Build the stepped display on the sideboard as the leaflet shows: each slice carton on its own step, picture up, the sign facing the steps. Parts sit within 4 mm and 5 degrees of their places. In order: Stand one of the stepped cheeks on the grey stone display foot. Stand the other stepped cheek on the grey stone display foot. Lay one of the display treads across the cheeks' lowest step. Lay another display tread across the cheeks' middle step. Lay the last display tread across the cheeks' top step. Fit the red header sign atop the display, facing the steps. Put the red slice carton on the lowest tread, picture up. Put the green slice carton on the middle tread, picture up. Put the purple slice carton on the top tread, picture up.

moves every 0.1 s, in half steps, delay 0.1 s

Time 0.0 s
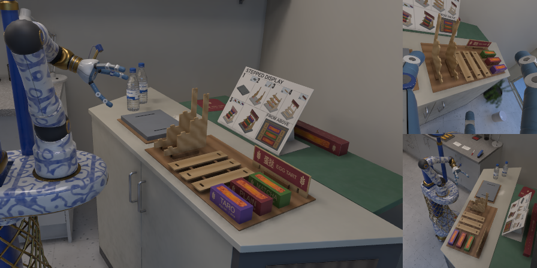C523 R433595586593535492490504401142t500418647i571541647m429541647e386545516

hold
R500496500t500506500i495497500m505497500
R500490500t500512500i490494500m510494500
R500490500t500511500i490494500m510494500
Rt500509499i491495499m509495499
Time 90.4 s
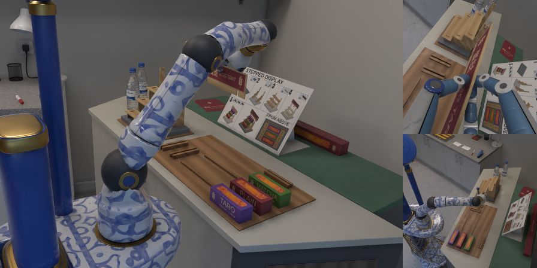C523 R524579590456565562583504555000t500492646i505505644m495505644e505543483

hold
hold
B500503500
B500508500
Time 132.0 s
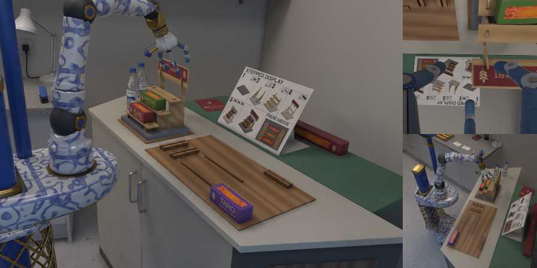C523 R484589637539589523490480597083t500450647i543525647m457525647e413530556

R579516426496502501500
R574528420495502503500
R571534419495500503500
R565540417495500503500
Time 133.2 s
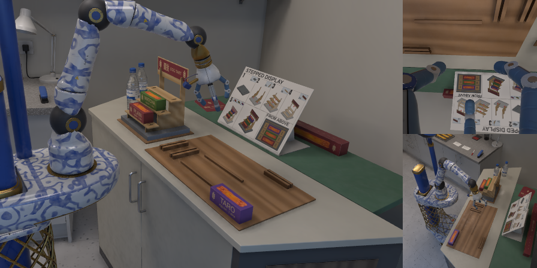C523 R521609584531594516491486599083t500450647i543525647m457525647e425531551

R512534393498500506500
R509534396498500506500
R509532396498500506500
R507532394498500508500
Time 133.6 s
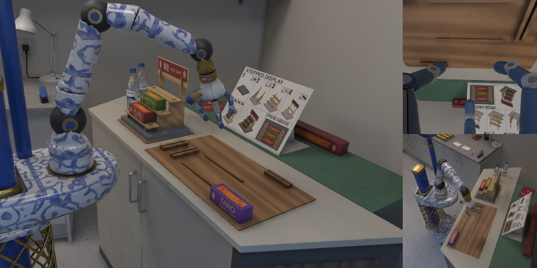C523 R523616562527595516492486599083t500450647i543525647m457525647e428532546

R507534394498500508500
R507534395498500506500
R505534395498500506500e538516484
R505534395498500506500
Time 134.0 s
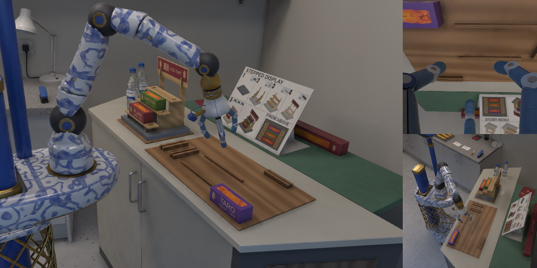C523 R524622543523596515492486599083t500450647i543525647m457525647e435534542

R505536395496500505500
R505536395496500505500
R505538395496500505500
R507540402496502505500
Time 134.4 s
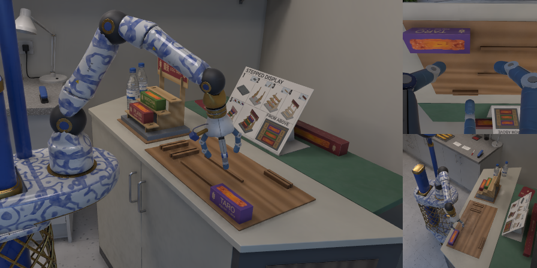C523 R526630518518597515492487599083t500450647i543525647m457525647e444539537

R508542411497502503500
R508546446
R511550478
R512546502
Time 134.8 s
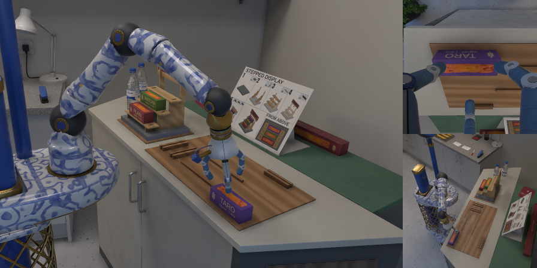C523 R528639501516598514493487599083t500450647i543525647m457525647e453545530

R511538505
R505522504
hold
R499500502499500502500
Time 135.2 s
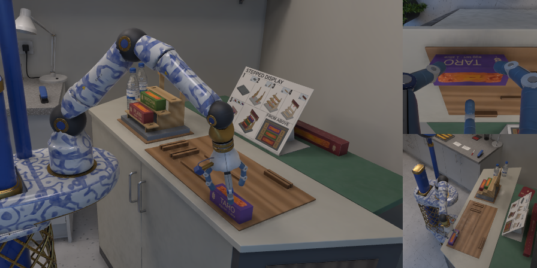C523 R530647501516598513493488599083t500450647i543525647m457525647e457548529

hold
R500500500500500500500
hold
R500502500
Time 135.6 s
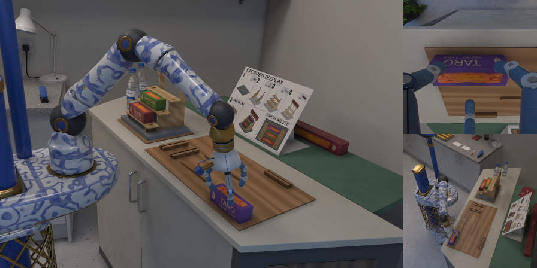C523 R530647501515598513493488599083t500450647i543525647m457525647e457549529

R502512501
R504524501
R504532501
R503536503
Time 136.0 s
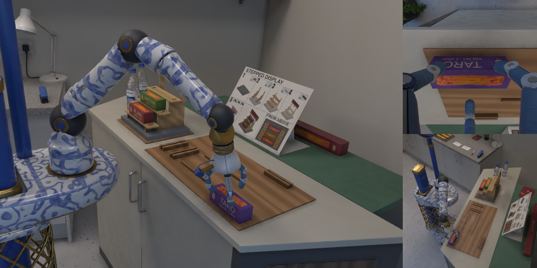C523 R530650501515598513493488599083t500450647i543525647m457525647e458549529

R501534502
R500526500
R500514500
hold
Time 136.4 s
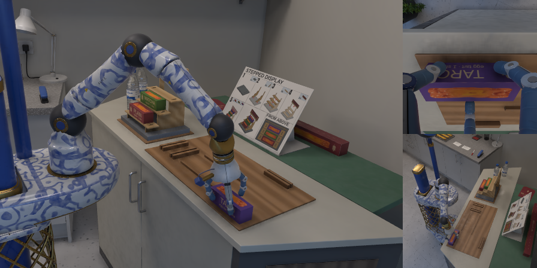C523 R530656502515598513493488599083t500450647i543525647m457525647e461552528

R500500500
hold
Rt500510500i491495500m509495500
hold
hold
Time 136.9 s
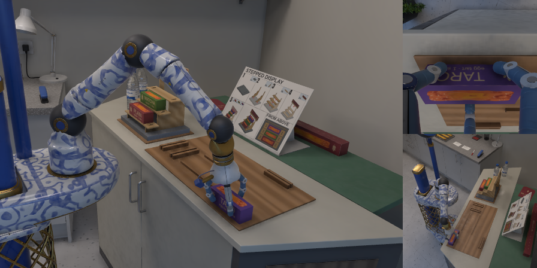C523 R530657501515598513493488599080t500452647i542524647m458524647e461552528

Rt500504500m503498500
Rt500505499i496499499m505497499
Rt500506498i495498498m507496499
Rt500506498i493498498m509494498
Ri493499498m510493498
Rt500503499m512492497
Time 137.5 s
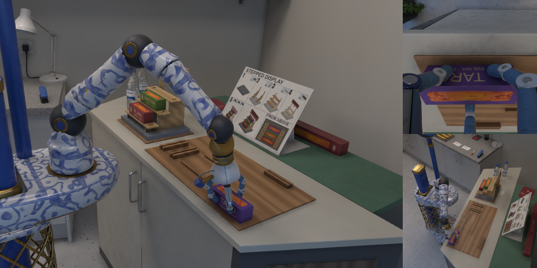C523 R530657502515598513493488599062t500462646i534519646m464521647e461552528

Rt500501500i494501500m513491497
hold
hold
R500484500e498496508
R500468500e493490510
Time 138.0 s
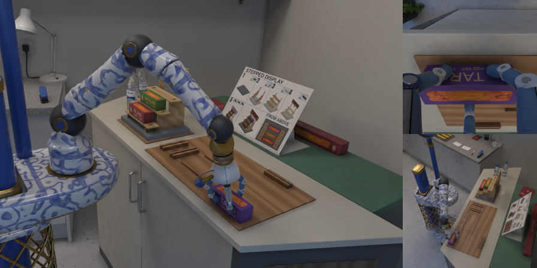C523 R530657502515598513493488599062t500461646i533518646m464520647e461552528

R499450502
R496440507
R478438531
R457444558
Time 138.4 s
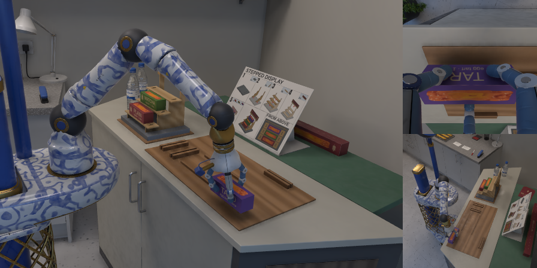C523 R530647503516598513493488599062t500461646i533518647m464519647e458549530

R443450577502500499500
R438456586503498497500
R438460588503498497500
R437462590503498497500
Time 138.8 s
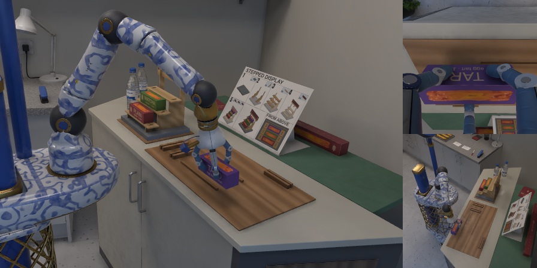C523 R518637519518597514492487599062t500461646i533518647m464519647e443538537

R437462590503498497500
R437462590503498497500
R439464590504498495500
R439466592504498495500
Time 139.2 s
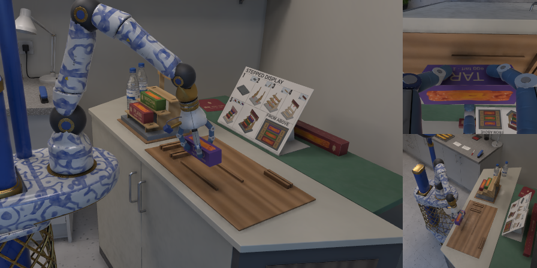C523 R505629537521597515491487599062t500461646i533518647m464519647e423530539

R438466594503498497500
R441466593503498497500
R444468596505498497500
R446470596
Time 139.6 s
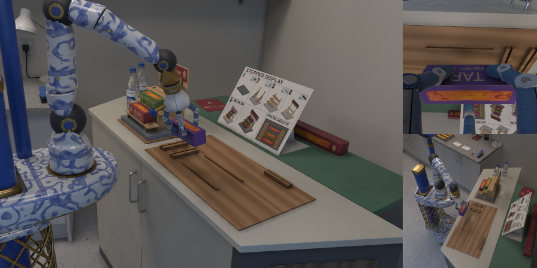C523 R492622556525595517489486598062t500461646i533518647m464519647e405528537

R450472602
R454474603502500501500
R461480607
R467486609499500502500
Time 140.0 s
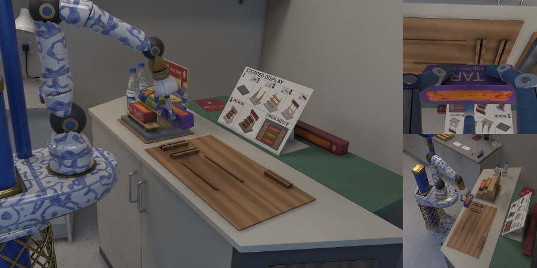C523 R482616576526595517490485598062t500461646i533518647m464519647e396528535

R470488612499500504500
R470488612501500504500
R469490610501500504500
R468490612498502506500
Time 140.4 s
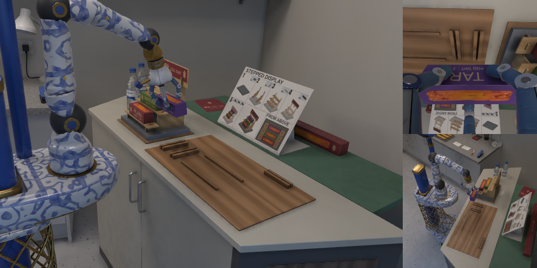C523 R475614598524596515491487599062t500461646i533518647m464519647e399528539

R470490612498502506500
R470490612500502506500
R471490610500502506500
R471490608498500506500
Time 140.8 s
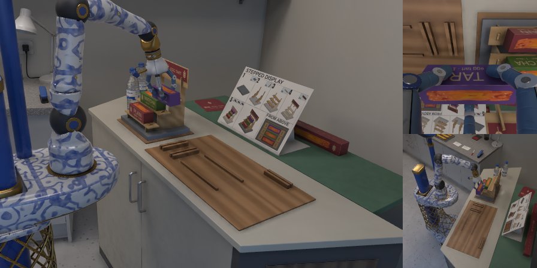C523 R468612621521597512493490599062t500461646i533518647m464519647e410528548

R471492610498500506500
R471492610500500506500
R471494610501500504500
R472496606501500502500
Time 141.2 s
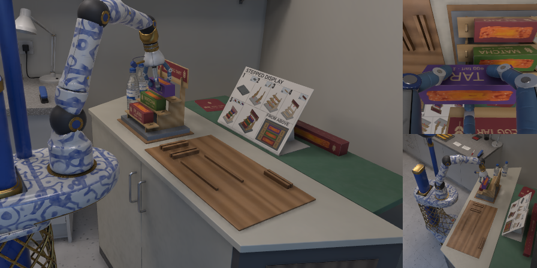C523 R462610644517598509494492599062t500461646i533518647m464519647e421533562

R478502594
R486508573502500501500
R497518543
R504526522
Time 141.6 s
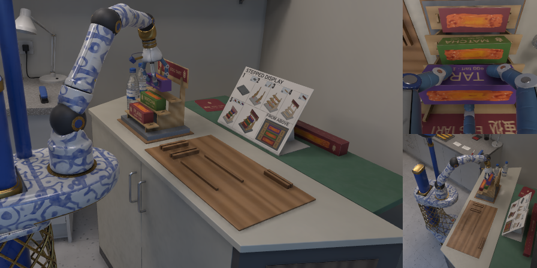C523 R457611662516598509494492600062t500461646i533518647m464519647e427541577

R508528509
R507526504
R504516501
hold
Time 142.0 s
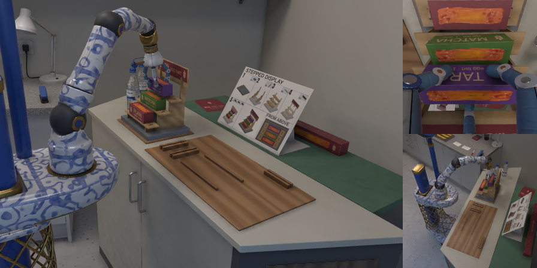C523 R459617664516598509494492599062t500461646i533518647m464519647e429543580

hold
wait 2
R501500502
R505504504
R505506504
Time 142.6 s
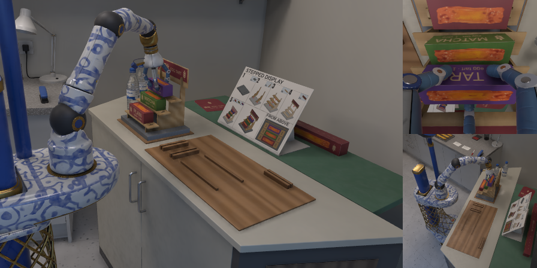C523 R459618665516598509494491599062t500461646i533518647m464519647e429543580

R504508501501498498500
R502508501
R502508501
R502508501
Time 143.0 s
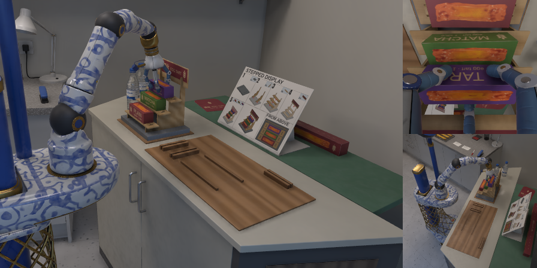C523 R460619665517598510493491599062t500461646i533518647m464519647e429544581

R500506500
R500498500
R500498500
hold
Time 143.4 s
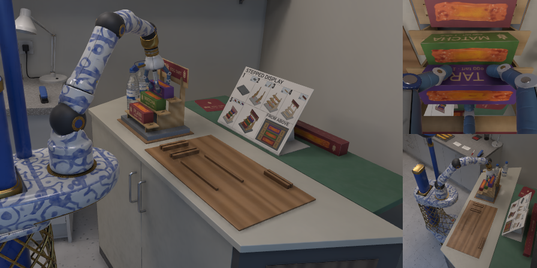C523 R460620665517598510493491599062t500461646i533518647m464519647e429544581

hold
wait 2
Rt500499500i501501500m501500500
R500500500t500499500
Rm499500500
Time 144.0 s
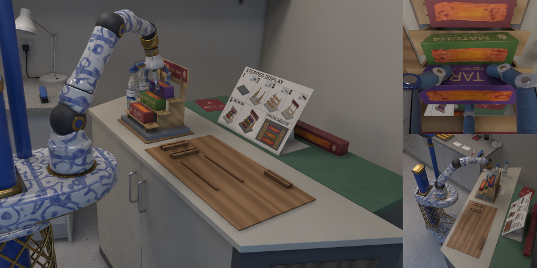C523 R460620665517598510493491599063t500461646i533518647m464519647e429544581

Rt500499500
Rt500498500i501501500m499500500
Rt500497500i502502500m499501500
Rt500495500i506504500m497502500
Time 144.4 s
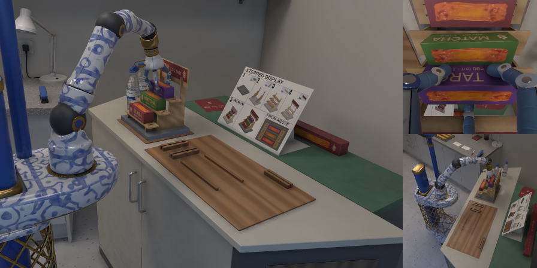C523 R460620665517598510493491599066t500459646i535519647m462520647e429544581

Ri505504500m497503499
Rm499502499
Ri501501500
R500498500m501500500
R500490500
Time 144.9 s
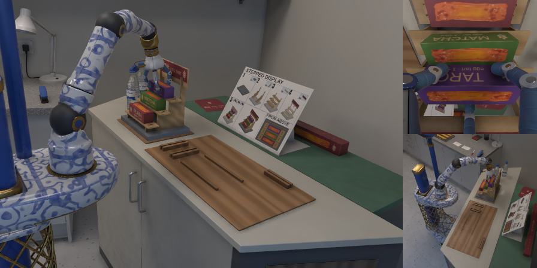C523 R460620665517598510493491599075t500455646i540522647m460523646e429544581

R500480500501500498500
R501482498507500492500
R501492498511500485500
R500498500515500477500
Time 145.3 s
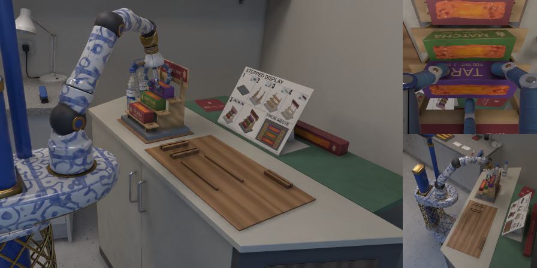C523 R460617666519597512493490599075t500455646i540522647m460523646e428543580

R502500501516500474500
R504502501517500472500
R506502502516500474500
R505502504514500481500
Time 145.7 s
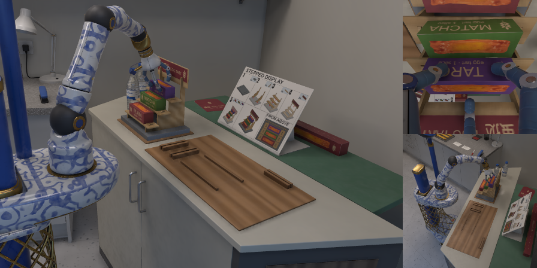C523 R461617666536590523490480597075t500454646i540522647m460523646e422538575

R503502503510500488500
R502502501504500493500
hold
hold
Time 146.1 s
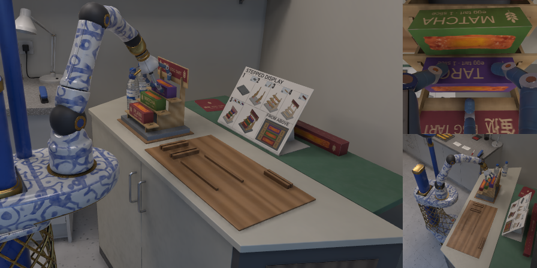C523 R462618667545585529488474596075t500454646i540522647m460523646e418536573

hold
R488486492t500494500i505503500m495503500
R474472484t500489500i510506500m490506500
R459458471t500484500i514509500m486508500
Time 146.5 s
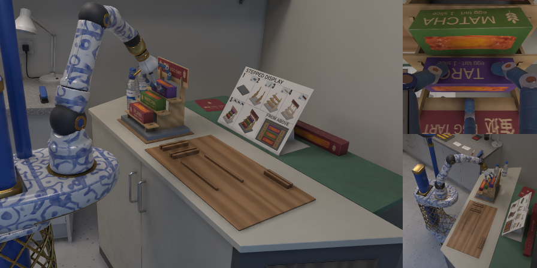C523 R462617666545584529487474596077t500453646i540523647m460523646e418536572

R448456463i511507500
R439458459m493504500
R432462456
R430466454t500499500m499501500
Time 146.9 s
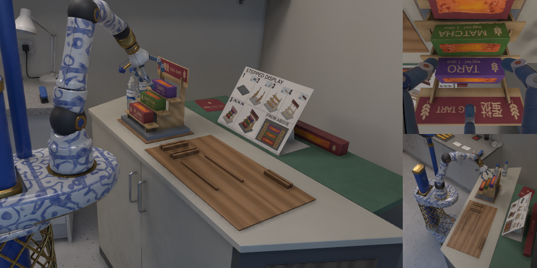C523 R452608659546584530487473595107t500438646i553531647m447531647e412532563

R434468455
R446474465
R461480476
R481490488
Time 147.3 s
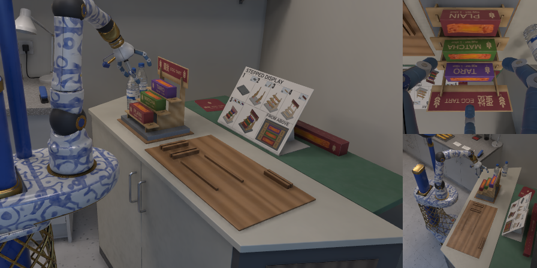C523 R440602651546584530487473595109t500437646i554531647m446531647e405529552

hold
R498500499
hold
hold
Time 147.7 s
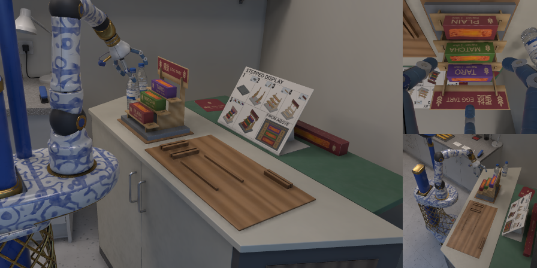C523 R436600648546584529487474596109t500437646i554531647m446531647e404528551

hold
hold
hold
hold
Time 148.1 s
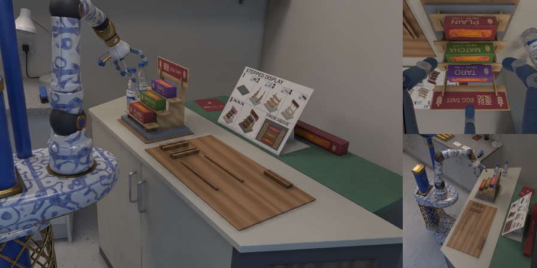C523 R436600648546584529487474596109t500437646i554531647m446531647e404528551

hold
hold
hold
hold
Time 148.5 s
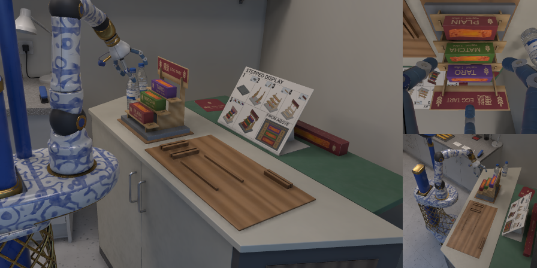C523 R436600648546584529487474596109t500437646i554531647m446531647e404528551

done
